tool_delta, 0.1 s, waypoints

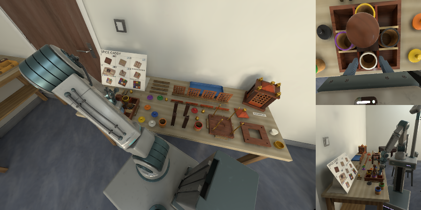R -287 684 485, 5 98 20, 97 0 -23, 63. Base. Head -55 52. Camera 742, 0 79 62, 100 0 0

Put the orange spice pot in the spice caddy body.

R509514452500499500500 B500500501 E503500
